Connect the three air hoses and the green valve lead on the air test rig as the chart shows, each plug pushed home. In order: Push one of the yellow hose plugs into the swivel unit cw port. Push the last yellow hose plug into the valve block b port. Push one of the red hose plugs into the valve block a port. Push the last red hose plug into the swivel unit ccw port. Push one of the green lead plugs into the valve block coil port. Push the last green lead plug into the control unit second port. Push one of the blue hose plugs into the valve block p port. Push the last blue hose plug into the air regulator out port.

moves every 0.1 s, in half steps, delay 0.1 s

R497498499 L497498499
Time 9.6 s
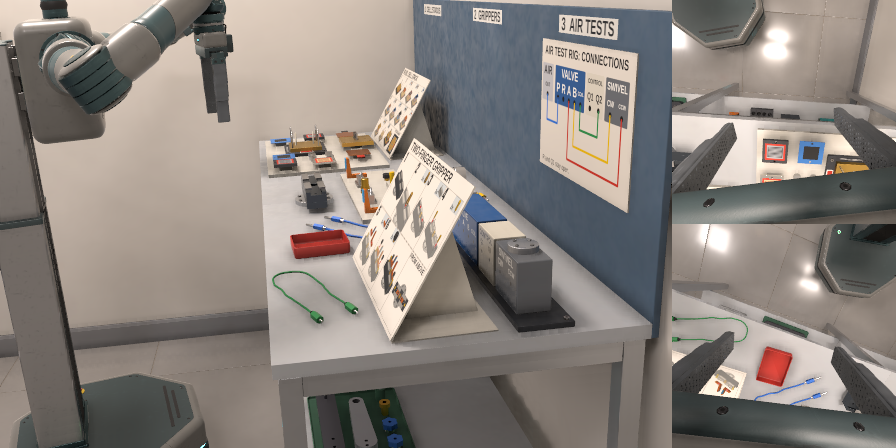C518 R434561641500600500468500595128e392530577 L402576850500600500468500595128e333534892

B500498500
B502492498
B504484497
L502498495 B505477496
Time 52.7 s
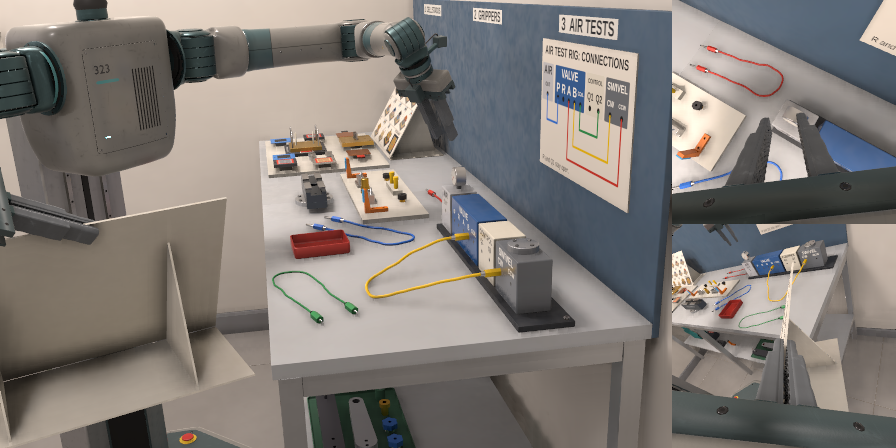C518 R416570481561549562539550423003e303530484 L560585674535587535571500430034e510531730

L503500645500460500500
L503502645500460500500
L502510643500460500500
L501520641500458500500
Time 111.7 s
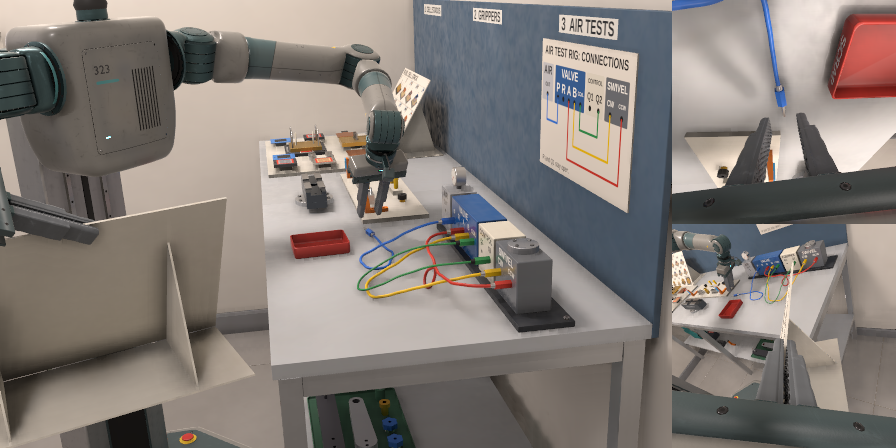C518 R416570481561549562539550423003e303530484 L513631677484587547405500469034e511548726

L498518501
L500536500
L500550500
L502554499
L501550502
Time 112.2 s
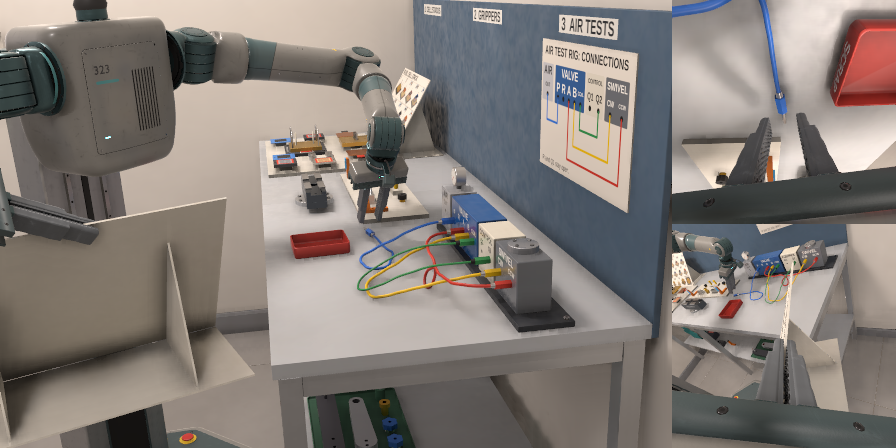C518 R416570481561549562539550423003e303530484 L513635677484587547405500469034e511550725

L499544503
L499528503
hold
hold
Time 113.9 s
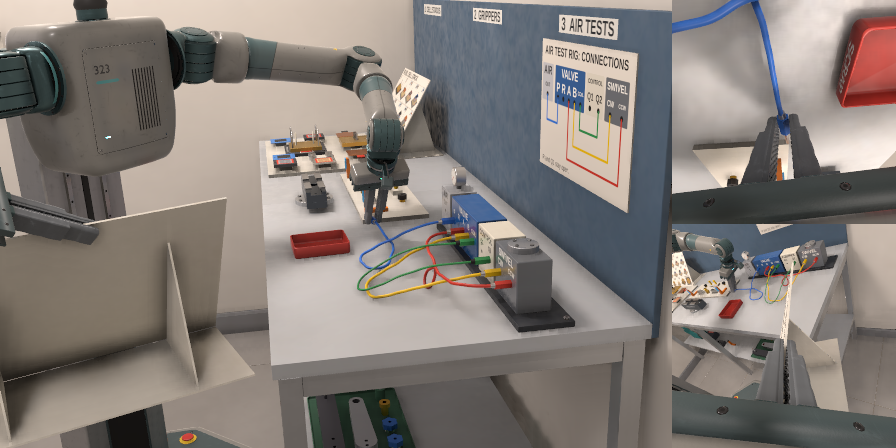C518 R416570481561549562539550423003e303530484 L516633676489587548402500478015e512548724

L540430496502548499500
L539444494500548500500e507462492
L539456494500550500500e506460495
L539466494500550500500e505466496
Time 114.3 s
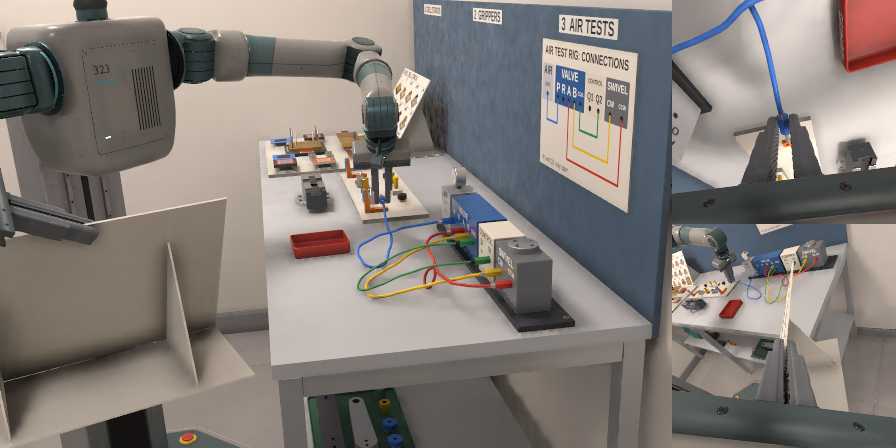C518 R416570481561549562539550423003e303530484 L522621675503587550400500505015e513542724

L537474493500550500500
L537480493500548500500
L537484493500548500500
L536488492500548500500
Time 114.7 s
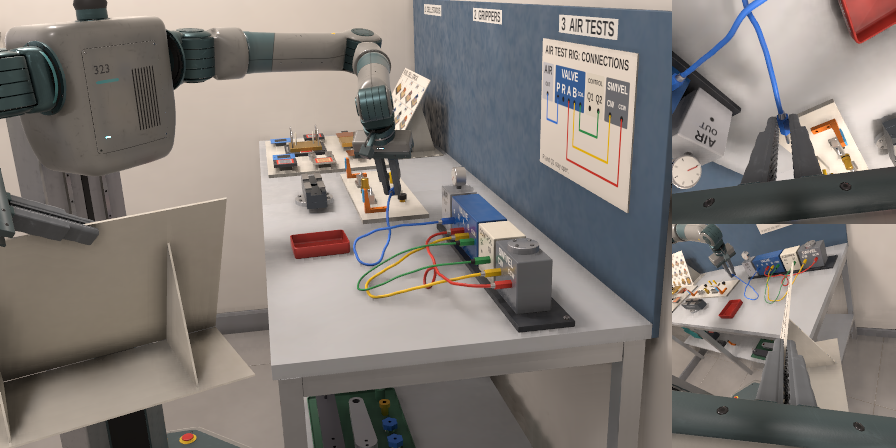C518 R416571481561549562539550423003e303530484 L529617674516587547406500533015e513538724

L534490492499550498500
L531494494499550498500
L529496495499550498500
L526498494500548500500
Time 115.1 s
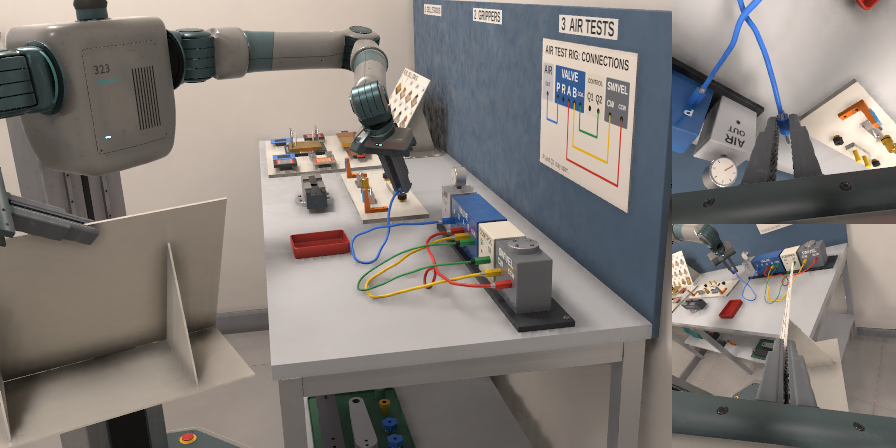C518 R416571481561549562539550423003e303530484 L535615672529586541418500558015e511536727

L524500495500548500500
L522502496500548500500
L518504496498550501500
L514506498498550501500
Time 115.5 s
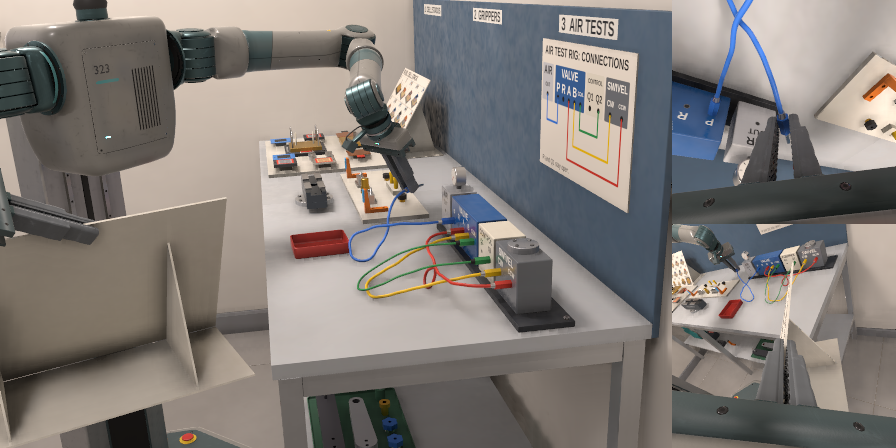C518 R416570481561549562539550423003e303530484 L539615671539586532437500578015e509536732

L513510498498550501500
L511512499500548500500
L511516499500546500500
L511522499500544500500
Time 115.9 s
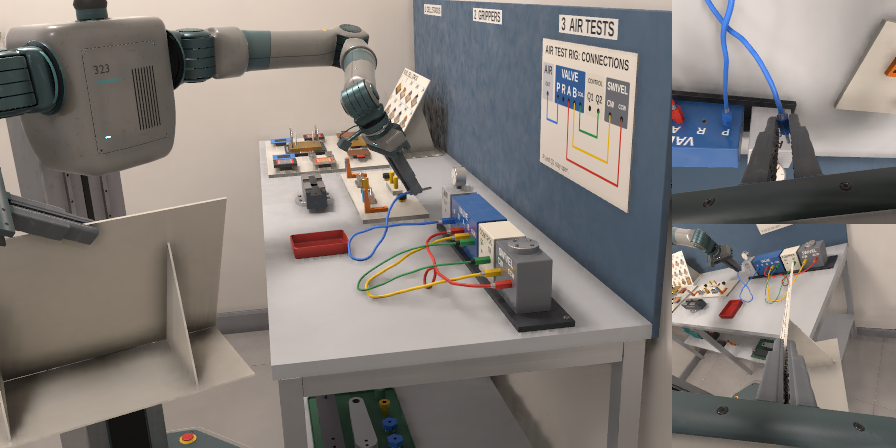C518 R416570481561549562539550423003e303530484 L541617670546587519462500592015e505536739

L513532500498540501500
L513540500498532501500
L514542502500520500500
L510536502
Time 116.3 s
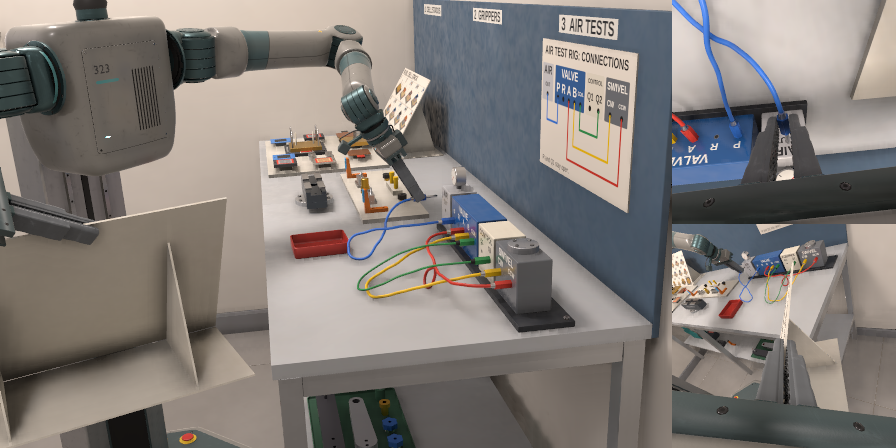C518 R416570481561549562539550423003e303530484 L544622670549587508484500599015e501537745

L505522502
hold
hold
hold
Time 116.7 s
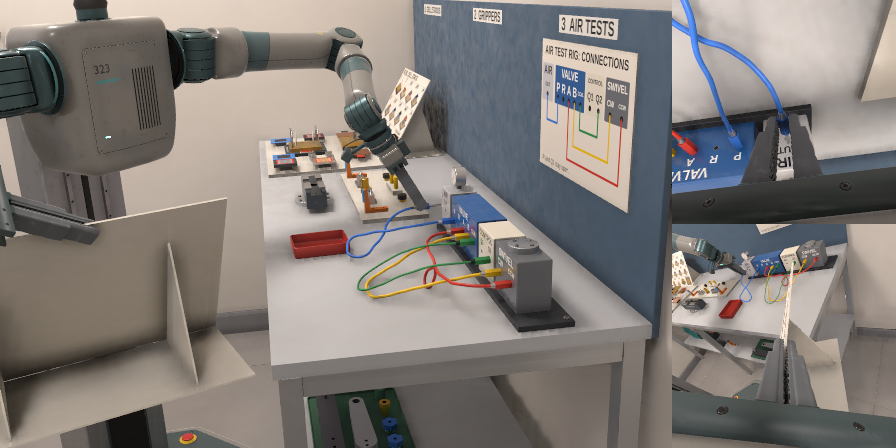C518 R416571481561549562539550423003e303530484 L545626670549587506488499599015e501538744

L504508503498504501500
L510518502497506504500
L515522504497508504500
L517516503497506504500
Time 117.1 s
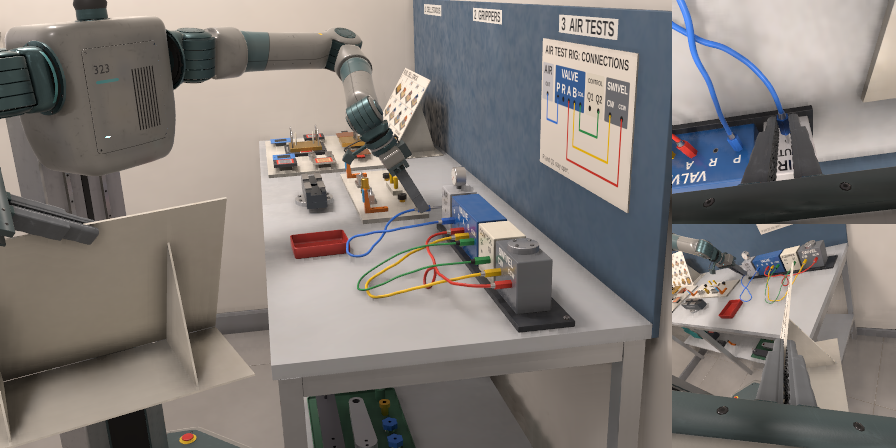C518 R416570481561549562539550423003e303530484 L546628670548587505490500599015e501538745

L520508504
L521502503
L524500504
L529500504
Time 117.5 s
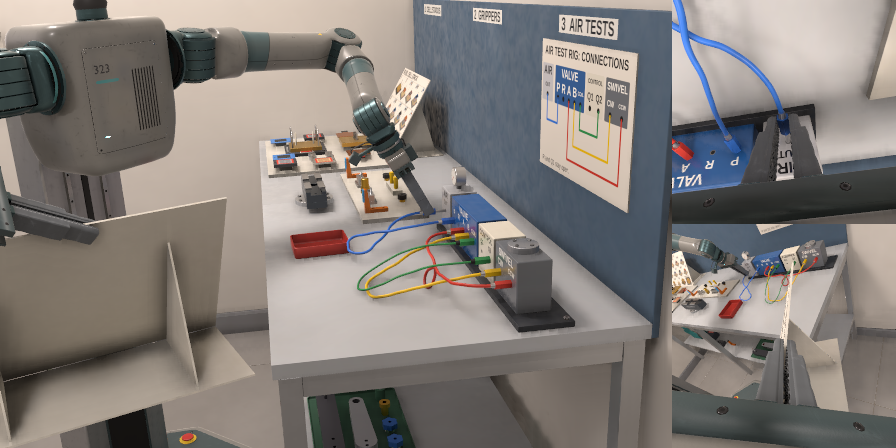C518 R416570481561549562539550423003e303530484 L549630670547588503492501600015e500538745

L529500504
L531500505
L531500505
L534500506
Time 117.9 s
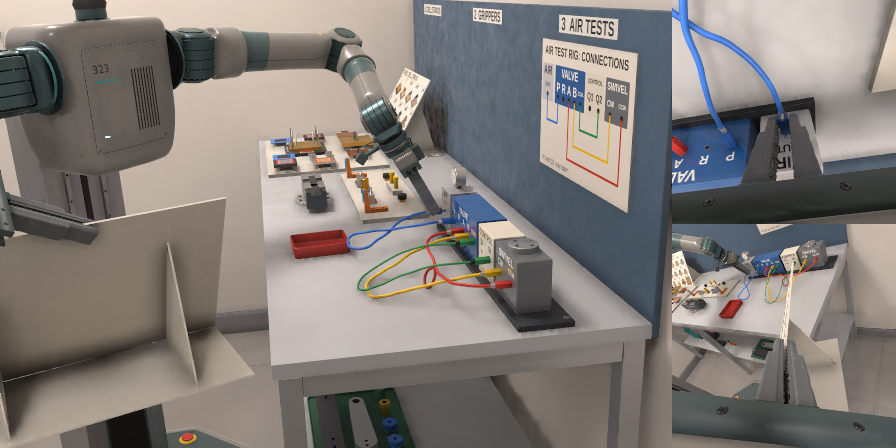C518 R416570481561549562539550423003e303530484 L553630671547588503492501600015e501538744

L531500505
hold
L510500502
L504500503
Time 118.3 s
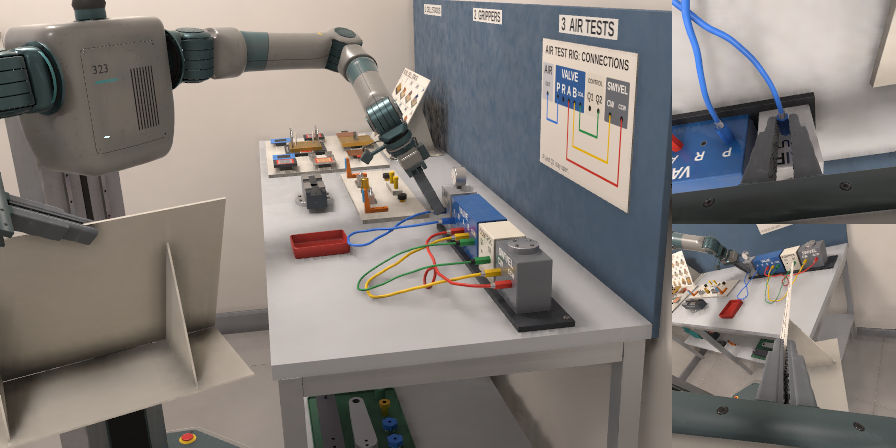C518 R416570481561549562539550423003e303530483 L555630671546589503492500600015e501538744

L498500501
L494500501
hold
hold
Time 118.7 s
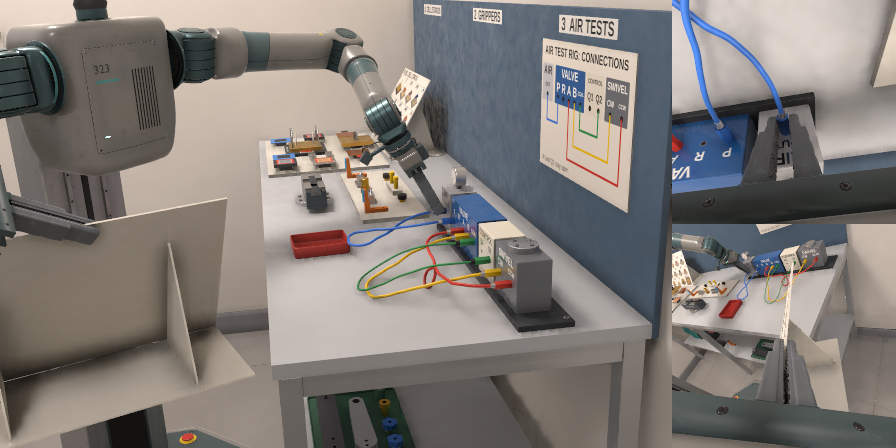C518 R416571481561549562539550423003e303530484 L555630671547588504491500600015e501538744

hold
R502496519500496500500 L496498500500502500519
R507496539500492500500 L494496501
R516496566501486502500 L492482502
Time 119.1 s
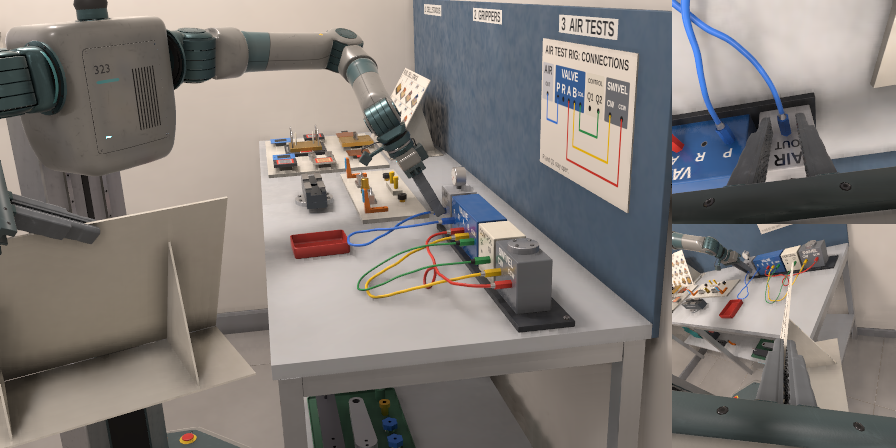C518 R417570483560549563540550423003e303530484 L555630670547588503492501600034e501538744

R521496590503482501500 L487464502
R529496610503478501500 L480438501500502504500
R530498623502476499500 L474416501499504507500
R531496629500474500500 L468396502500506513500
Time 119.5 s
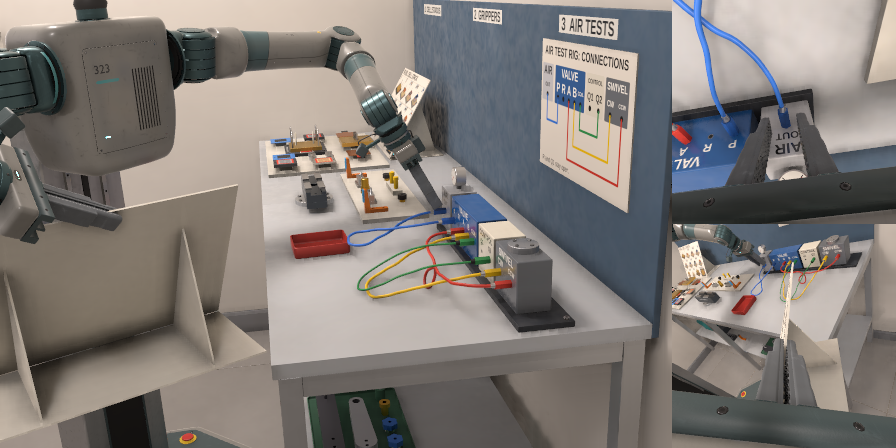C518 R421570496553549569547550428003e305530483 L553624670547588503493500600034e500537746

R531496629500472500500e553492481 L462386505500510518500e486480513
R532496631501472502500e566488480 L460378504500514522500e483464524
R532496631501472502500 L458376505499516525500e482462518
R532496631501472502500 L460382504499514525500
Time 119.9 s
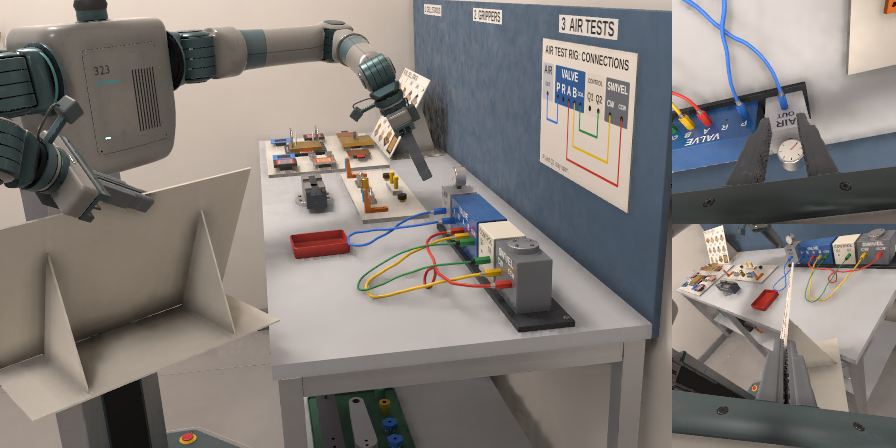C518 R426570518542549576558550435003e312529480 L547605671538593500499500600034e496533750

R528498628501472502500 L462394505501512524500
R529496619501476502500 L470416503502510519500
R526496605500478500500 L477438502502508514500
R520496583500482500500 L486462502
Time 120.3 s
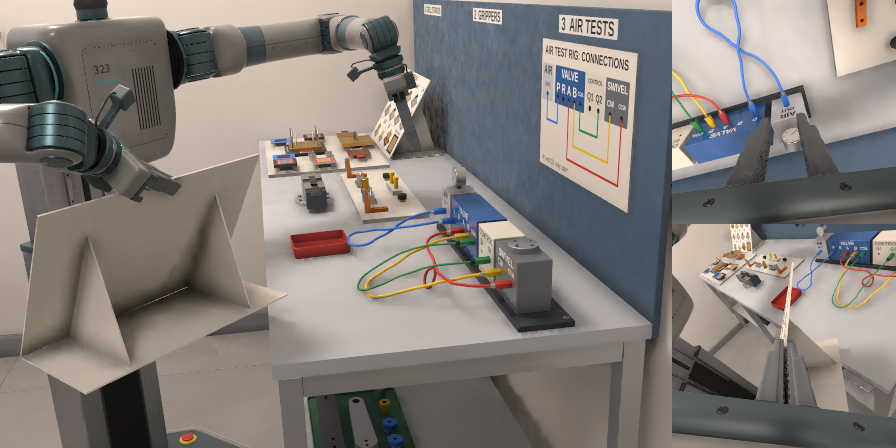C518 R432570538530550581567550445003e325528476 L542589671526596498505500600034e494527753

R512498561
R504498536503492501500
hold
R498496505
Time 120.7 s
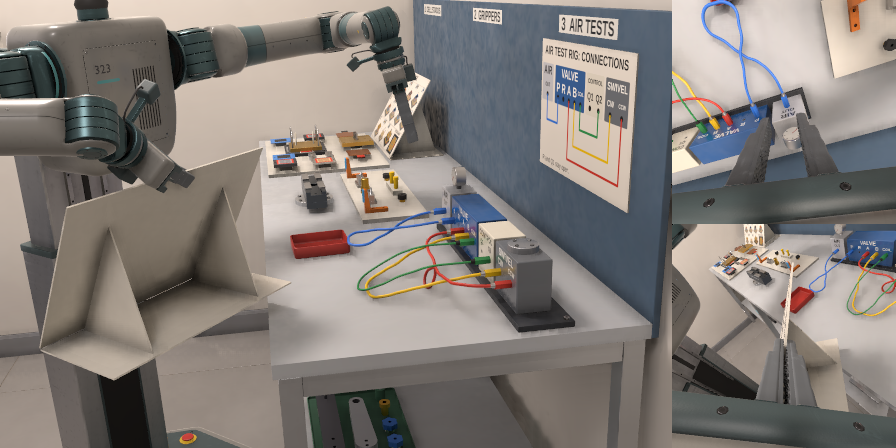C518 R434570548524549584571550450003e335528475 L541586672524597498507500600034e495526752

R498496501500500500500
hold
hold
hold
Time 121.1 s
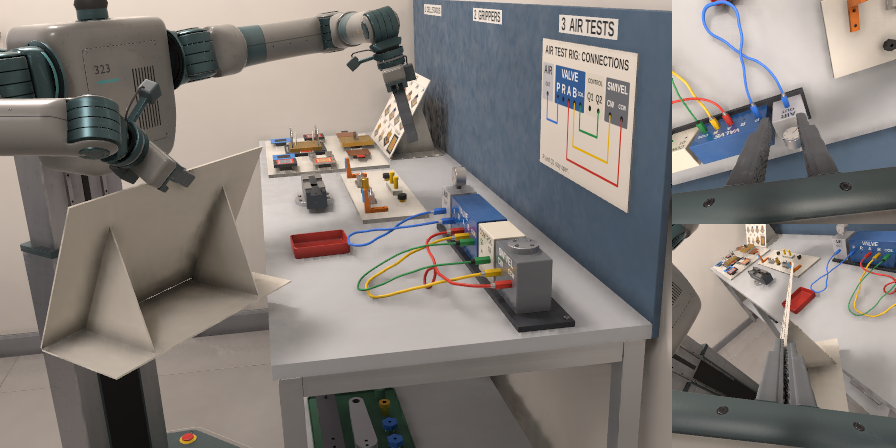C518 R434570548524549583571550450003e335528475 L541586671524597498507500600034e495526752

hold
R496498500 L496498500
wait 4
B500499502
B501497511
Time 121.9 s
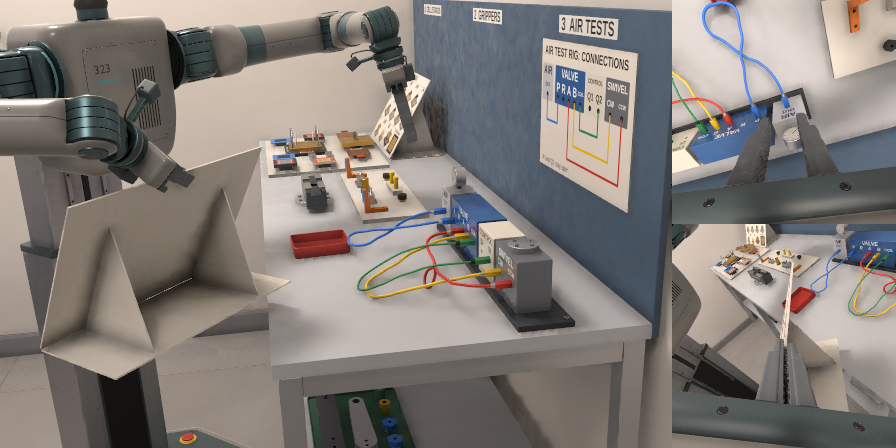C518 R434570548524549583571550450003e334528475 L540586671524597499507500600034e495526752

B503493523
R497498499 B504489535
B505486546
B507484555
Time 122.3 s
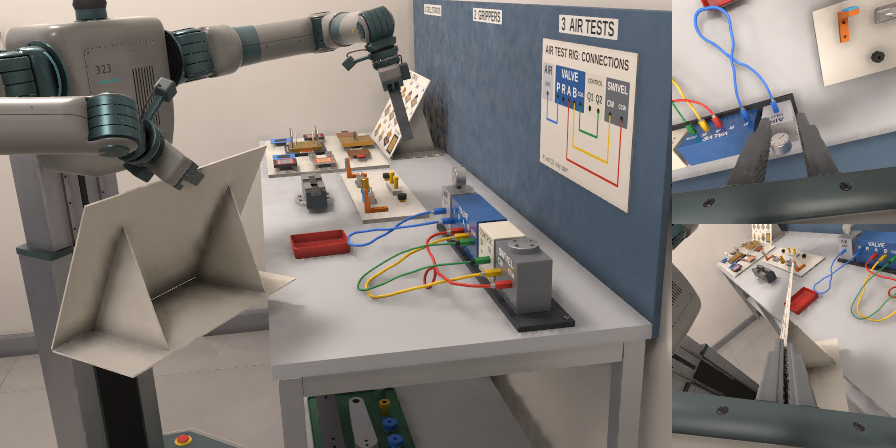C518 R439570550519550585574550454003e344528470 L537586680524597500500500600034e487526757

B508481563
B509479570
B509478575
B509478577
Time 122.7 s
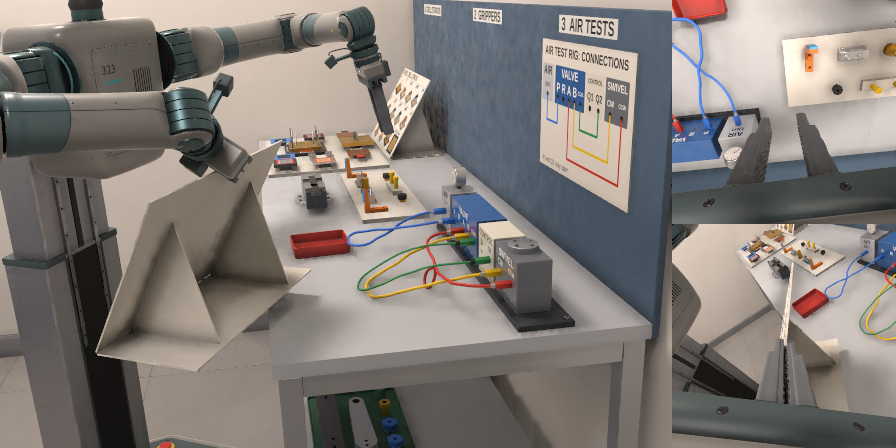C518 R453570556503549587581550469003e375528461 L526586702523597504482500598034e461526769

B510478577
B510478575
B509479572
B508480566
